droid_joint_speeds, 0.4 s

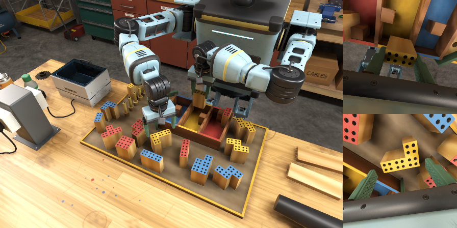R joints 113 26 -106 86 -81 78 8, 523 -130 122, 0 1 -100, 76 -64 0, 97. L joints 105 3 -90 114 91 -89 -69, 276 -62 144, -1 -1 -100, 0 -100 1, 54. Torso joints 489. Base. Camera 1028 187 800, -63 -33 -71, -45 89 -2

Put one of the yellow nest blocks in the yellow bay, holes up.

[-0.05, -0.01, -0.02, -0.02, -0.04, -0.04, -0.01, 0.11, -0.06, -0.01, -0.07, 0.00, -0.09, 0.04, 0.01, 0.61, 0.000, 0.000, 0.000, 0.000]
